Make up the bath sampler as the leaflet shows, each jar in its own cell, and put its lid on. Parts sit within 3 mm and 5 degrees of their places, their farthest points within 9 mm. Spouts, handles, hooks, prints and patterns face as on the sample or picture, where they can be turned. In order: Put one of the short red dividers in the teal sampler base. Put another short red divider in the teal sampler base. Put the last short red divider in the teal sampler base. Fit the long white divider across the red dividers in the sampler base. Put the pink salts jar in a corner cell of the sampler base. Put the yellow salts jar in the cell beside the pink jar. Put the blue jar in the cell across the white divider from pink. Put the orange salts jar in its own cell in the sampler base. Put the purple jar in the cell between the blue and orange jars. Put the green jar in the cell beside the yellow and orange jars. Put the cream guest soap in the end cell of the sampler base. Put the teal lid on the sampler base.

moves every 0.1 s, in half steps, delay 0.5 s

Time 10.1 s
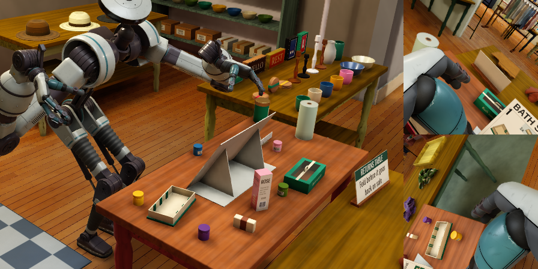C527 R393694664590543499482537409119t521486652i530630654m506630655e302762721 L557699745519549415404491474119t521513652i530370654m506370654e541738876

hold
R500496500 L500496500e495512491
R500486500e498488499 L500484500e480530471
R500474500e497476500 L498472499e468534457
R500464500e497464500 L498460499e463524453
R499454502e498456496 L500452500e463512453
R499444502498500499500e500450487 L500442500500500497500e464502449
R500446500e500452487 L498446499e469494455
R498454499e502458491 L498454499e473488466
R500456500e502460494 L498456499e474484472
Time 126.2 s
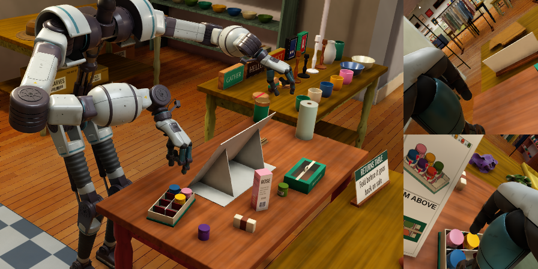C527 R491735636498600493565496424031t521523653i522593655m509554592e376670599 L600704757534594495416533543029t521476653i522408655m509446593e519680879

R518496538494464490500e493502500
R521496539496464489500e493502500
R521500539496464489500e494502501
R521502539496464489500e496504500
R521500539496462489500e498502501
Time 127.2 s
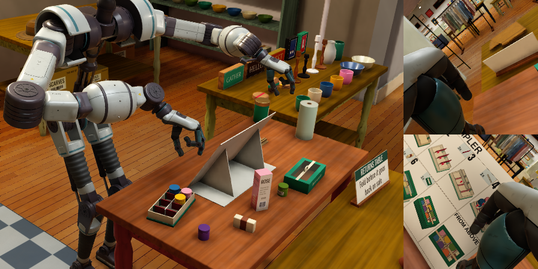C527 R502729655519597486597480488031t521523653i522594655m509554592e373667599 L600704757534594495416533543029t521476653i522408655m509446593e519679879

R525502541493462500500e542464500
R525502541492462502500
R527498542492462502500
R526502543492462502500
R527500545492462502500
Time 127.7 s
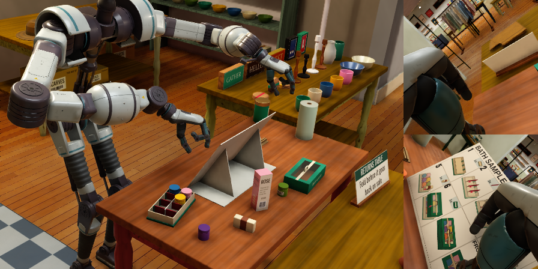C527 R509729666529595487594474524031t521523653i522594655m509554592e377666599 L600704757534594495416533543029t521476653i522408655m509446593e519680879

R527500545490464503500
R526500543490464503500
R526500543490462503500
R527500542490464503500e590406542
R527500542490466503500e572454534
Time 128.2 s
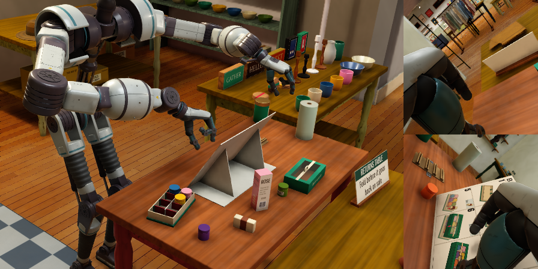C527 R516730677533594491579478557031t521523653i522594655m509554592e391654600 L600704757534594495416533543029t521476653i522408655m509446593e519680879

R528500544490464503500e555518521
R527500545490462503500e546548514
R525500546491462505500
R527496545490462503500
R528498546492462502500
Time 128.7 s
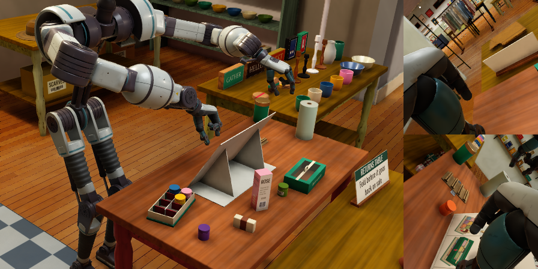C527 R524730689533594494555486582031t521523653i522594655m509554592e414632607 L600704757534594495416533543029t521476653i522408655m509446593e519680879

R528502546495462503500
R528502544497462502500e553542534
R527504542498462501500e552538536
R529506541500462500500e551540539
R526514540502462499500e552544541
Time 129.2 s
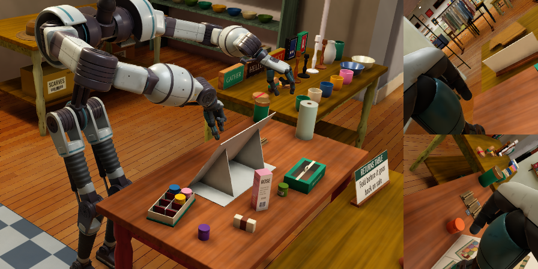C527 R531729701532595496524496597031t521523653i522594655m509554592e427641612 L600704757534594495416533543029t521476653i522408655m509446593e519680879

R526516540502462499500
R525528538502462499500
R525540538501466497500
R521552532501472497500e542542547
R516560523501480497500e531538540
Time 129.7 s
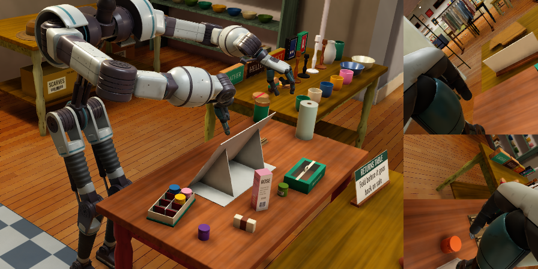C527 R538730712530595504492499600031t521523653i522594655m509554592e442653622 L600704757534594495416533543029t521476653i522408655m509446593e519680879

R508558514499488498500e519534528
R501546506500494500500e508528516
R500530500e501518506
R502514499
R500504500
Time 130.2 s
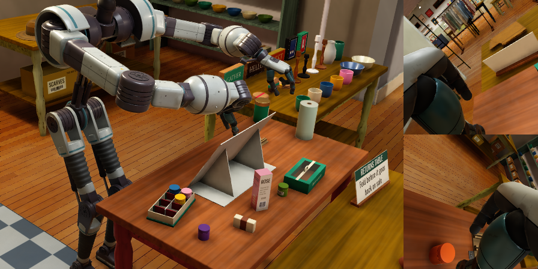C527 R545739724528595516457497590031t521523653i522594655m509554592e454665634 L600704757534594495416533543029t521476653i522408655m509446593e519680879

hold
hold
R500504500500496500500t500504500i500496500
R501508497500492500500i500497500
R502516499500492500500t501507499i501493499m500500498
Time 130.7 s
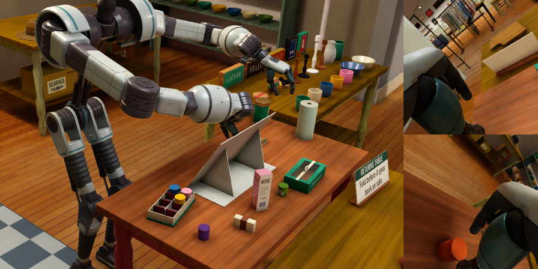C527 R546750726527595518451497587031t521523653i522594655m509554592e457672639 L600704757534594495416533543029t521476653i522408655m509446593e519680879

R500522500500494500500t500499500i500499500m500500501
R500524500t500499500m500500501
R500520500
R500510500
hold
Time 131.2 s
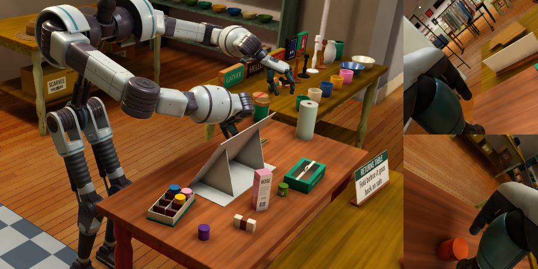C527 R546751725527595519449497586027t521525653i522591655m509554592e457673639 L600704757534594495416533543029t521476653i522408655m509446593e519680879

Rt500501500i500498500
Rt500505500i501495500
R500502500i501495500
Ri501495500
Rt500499500i500498500
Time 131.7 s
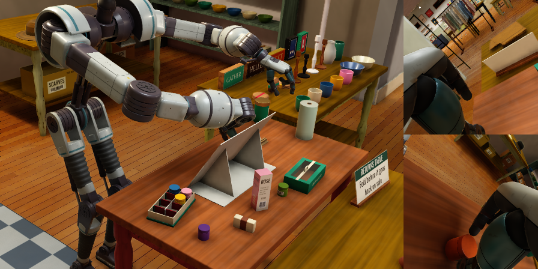C527 R546756726526595520447497584026t522526653i522590655m509554593e458676641 L600704757534594495416533543029t521476653i522408655m509446593e519680879

Rt500503499i500496499m500500499
Rt501508498i501492498m500500496
Rt501512498i501489498
R500498500i501490498m500500496
R500486500i501489498m500500496e500484496
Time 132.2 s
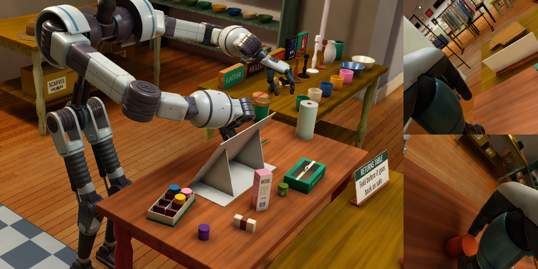C527 R546756726526595520447497585020t522530653i523586655m509554593e458676641 L600704757534594495416533543029t521476653i522408655m509446593e519680879

R500472500t501511498m500500496
R500460500499508498500m500500496
R497458499500516500500m500500496
R495456496500526500500e478466467
R493456492500534500500m500500496e472460461
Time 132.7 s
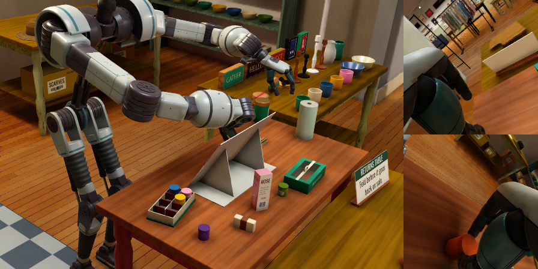C527 R546756726526595520447497585018t522531653i523584655m509554588e458676641 L600704757534594495416533543029t521476653i522408655m509446593e519680879

R490458487502538499500e467458457
R488464484503538501500e465458458
R486468480503538501500m500501498e466456462
R485472479502536499500e465450465
R485474474500536500500
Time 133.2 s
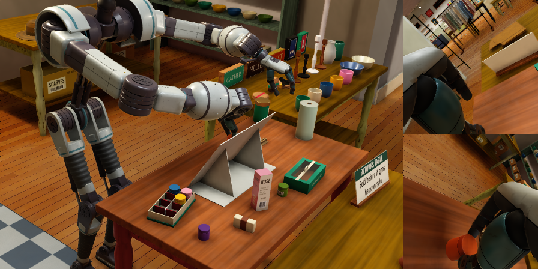C527 R546746725528595516457498590018t522531653i523584655m509555582e455669636 L600704757534594495416533543029t521476653i522408655m509446593e519680879

R481480472500538500500
R482482469500538500500
R479484466500536500500e473422481
R477486465500536500500e475410489
R477490462500538500500e482398501
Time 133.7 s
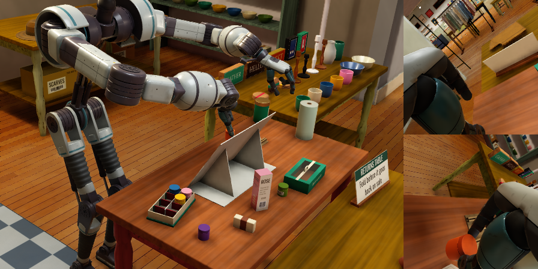C527 R542736719533594504494497600019t522531653i523584655m509556578e446656626 L600704757534594495416533543029t521476653i522408655m509446593e519679879

R477492462500536500500e485410506
R474496464501534502500e471466487
R475494462501536502500e454518467
R476496456500538500500
R476496452500538500500
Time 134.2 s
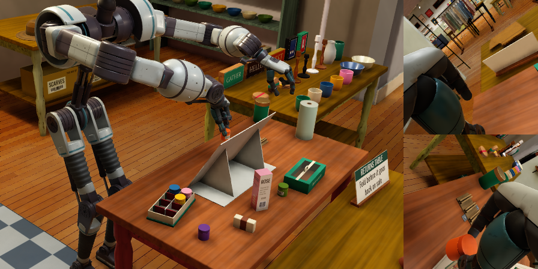C527 R537731710533594493529497596019t522531653i523584655m509556578e439636620 L600704757534594495416533543029t521476653i522408655m509446593e519680879

R474500453500538500500
R475498454499538498500
R475498454499538498500
R474500453500538500500e460532480
R474502453500538500500e465524484
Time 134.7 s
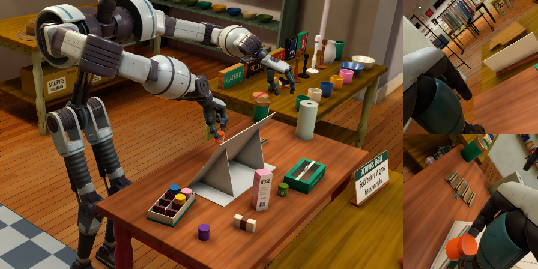C527 R531730700529594484556497583019t522531653i523584655m509556578e429630615 L600704757534594495416533543029t521476653i522408655m509446593e519679879

R475500454500538500500
R474498453498538501500
R472502454498538501500
R474502453497538499500
R474500453497538499500e479508492
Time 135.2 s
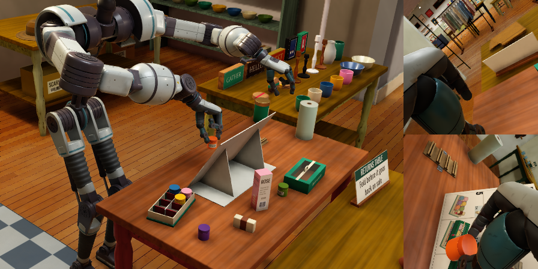C527 R523730686521594475584496555019t522531653i523584655m509556578e416642607 L600704757534594495416533543029t521476653i522408655m509446593e519680879

R476500452498538501500e485500495
R477500453498538501500
R474500453498538501500
R474500453500538500500
R474502453500538500500e489504497
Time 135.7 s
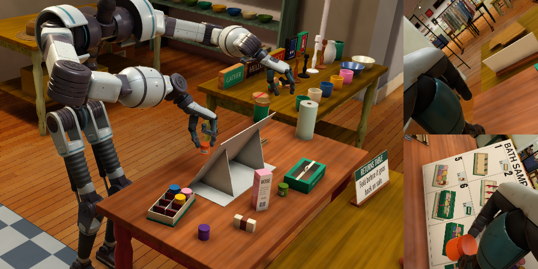C527 R515730672511594469597496522019t522531653i523584655m509556578e407649603 L600704757534594495416533543029t521476653i522408655m509446593e519680879

R476502452498536501500e492500498
R475500450498536501500e493498500
R475500450499538503500e492502498
R475500450499538503500e492506498
R476500452498538501500e495506499
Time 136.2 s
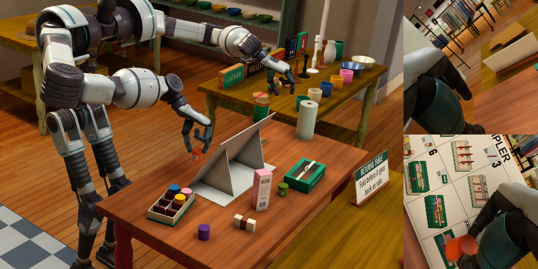C527 R508730659500595468599496486019t522531653i523584655m509556578e402651602 L600704757534594495416533543029t521476653i522408655m509446593e519680879

R476500452498538501500e495504499
R473502451498538501500e492504498
R475502450498538501500e493490497
R475502450499538503500e496488498
R476500449499538503500e493494497
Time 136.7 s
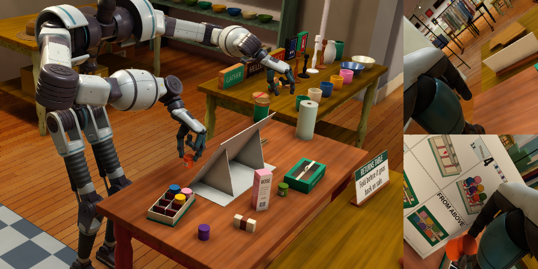C527 R500730646488595470588496453019t522531653i523584655m509556578e398651601 L600704757534594495416533543029t521476653i522408655m509446593e519680879

R475504450500538500500e492502498
R475506450500538500500e492506498
R475508450498538501500e492508498
R475510450498536501500e493508500
R475514450498536501500
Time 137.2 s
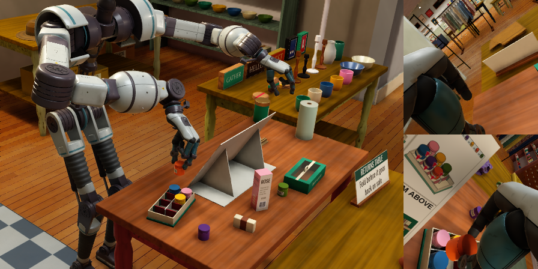C527 R492730633478595476566497425019t522531653i523584655m509556578e396651600 L600704757534594495416533543029t521476653i522408655m509446593e519680879

R475518450501536502500
R478528455500534500500
R481536460498528501500
R487540475498518501500
R496534489e505512501
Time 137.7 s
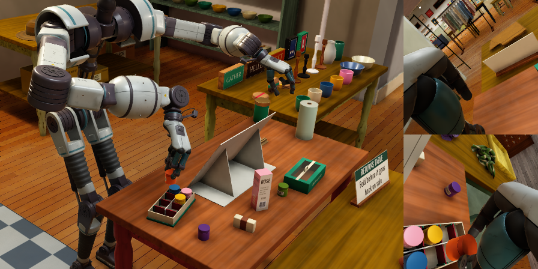C527 R485732619472595485537496407019t522531653i523584655m509556578e393652600 L600704757534594495416533543029t521476653i522408655m509446593e519679879

R499522498500502500500e505504501
hold
hold
hold
R501510502497500499500
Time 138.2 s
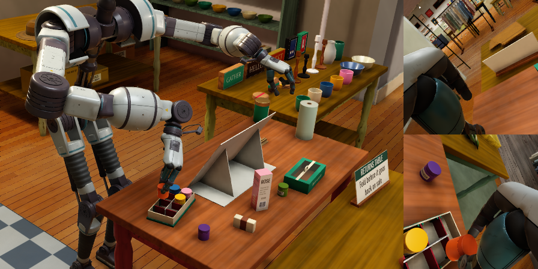C527 R480739610468595493513497401019t522531653i523584655m509556578e391658600 L600704757534594495416533543029t521476653i522408655m509446593e519680879

R501522502
R501530502
R500532500
R500530500
R500526500
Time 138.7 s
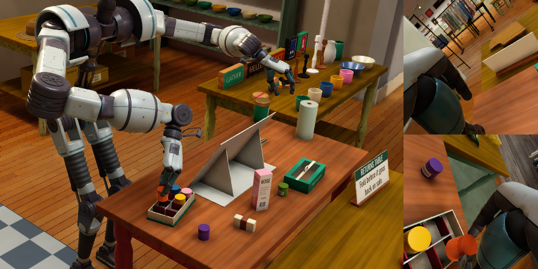C527 R480742610468595493512497401019t522531653i523584655m509556578e392659600 L600704757534594495416533543029t521476653i522408655m509446593e519680879

R500522500
R498518501e505502501
R500510500
hold
hold
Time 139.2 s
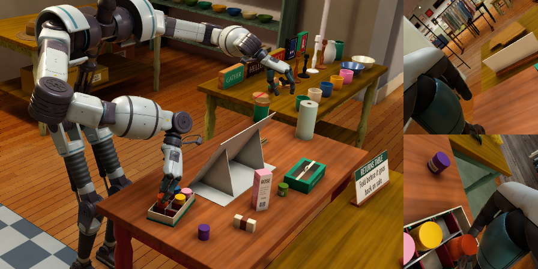C527 R480750610468595492512496401019t522531653i523584655m509556578e393663601 L600704757534594495416533543029t521476653i522408655m509446593e519680879

hold
Rt500505499i501494499
Rt500501500i500499500
Rt500499500i500501500
hold
Rt500499500i500501500
Rt500499500
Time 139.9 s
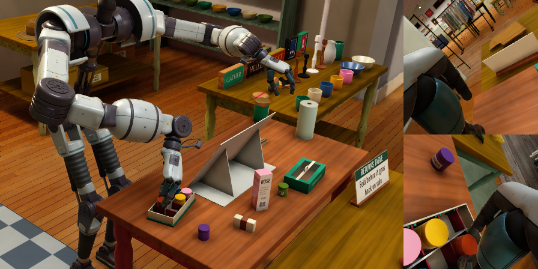C527 R480753610468595492512496401019t522531653i523584655m509556578e394664601 L600704757534594495416533543029t521476653i522408655m509446593e519680879

Rt500495500i499505500m500500501
Rt500493500i499507499m500499507
Rt500493500i499505499m500498509
Rt500498500i500501500m500498509
R500492500t500501500m500500507
R500480500m500501505
R504464495501496497500t500499500i500502500
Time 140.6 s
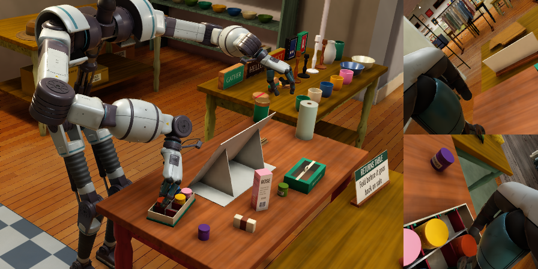C527 R480753610468595492512496401023t521529653i522587655m509556578e394664601 L600704757534594495416533543029t521476653i522408655m509446593e519680879

R514452485500490493500m500500502
R526452470501484486500
R542466456500480477500e460478491
R550480447499480471500e458486492
R554488442498480469500e459496494
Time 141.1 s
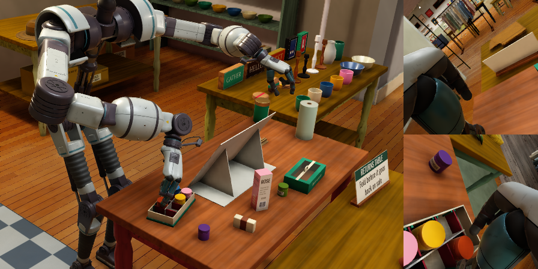C527 R480751610469595492512496401028t521524653i522591655m509554591e393663601 L600704757534594495416533543029t521476653i522408655m509446593e519680879

R560494436499478475500e472500496
R569498428504478484500e496500500
R572504426509480492500e513500502
R572508429511480496500e525500503
R564520439510482497500e528508504
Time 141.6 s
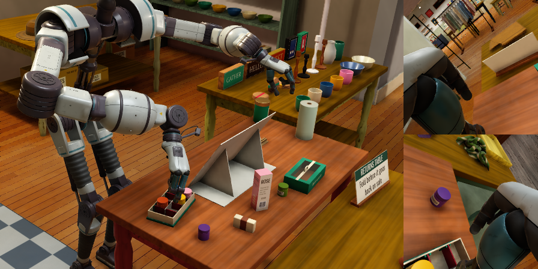C527 R491741600488599488527491404031t521523653i522593655m509554593e385658599 L600704757534594495416533543029t521476653i522408655m509446593e519680879

R551524449508486493500e522514506
R532532467505490492500e514518503
R514532485
R504528495
hold
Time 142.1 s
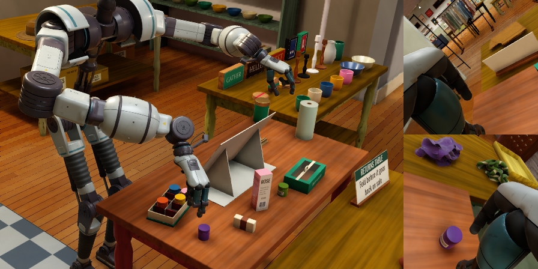C527 R509742582498600494544495410031t521523653i522593655m509554593e386658599 L600704757534594495416533543029t521476653i522408655m509446593e519680879

hold
hold
hold
R500508500t500504500i500496500
R498516501t500503500
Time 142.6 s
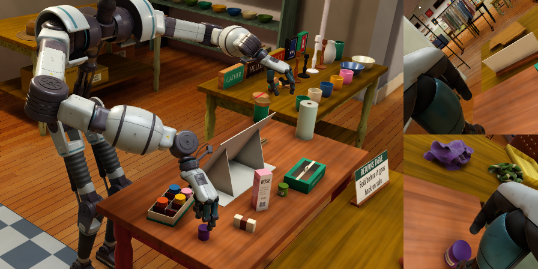C527 R515749575502600497548496413031t521523653i522593655m509554593e390661600 L600704757534594495416533543029t521476653i522408655m509446593e519680879

R498522501t500501500i500499500
R500524500t500501500i500498500
R500522500t500505499i501494499m500500499
R500516500t500500501i500499500m500501500
R500508500t500500501
R500504500
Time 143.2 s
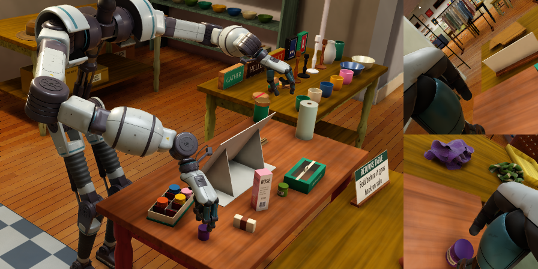C527 R515751576502600496549496413027t521525653i522590655m509554593e390662600 L600704757534594495416533543029t521476653i522408655m509446593e519680879

hold
Rt500503500i500498500
Rt500506499i501495500
Rt500507499i501495500
Ri501495500
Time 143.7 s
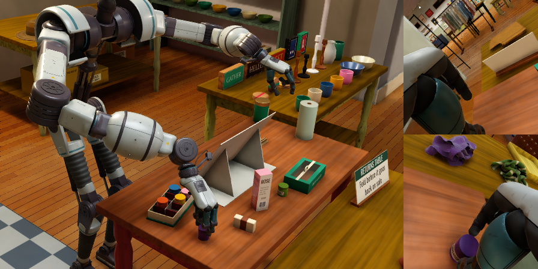C527 R515755576502600496548496413026t521526654i522589655m509555593e391665600 L600704757534594495416533543029t521476653i522408655m509446593e519680879

Rt500501500i500498500
Rt500505499i500493499m500500498
Rt501510498i501489497m500499496
Rt501511497i501489497
R500498500t501513497i502488497m500500496
R500486500m500500496
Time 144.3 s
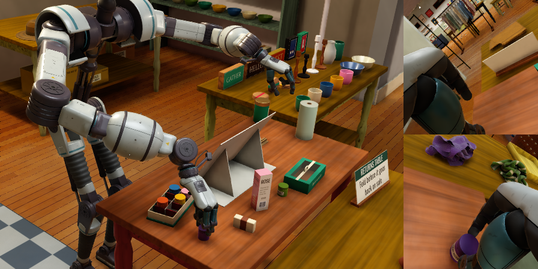C527 R515755576502600496548496413019t521531653i523586655m509555593e391665600 L600704757534594495416533543029t521476653i522408655m509446593e519680879

R500472500500498500500m500500496e496480498
R500460500500492500500m500500496
R499452503501484502500
R493454509501474502500m500500496
R489452513500466500500
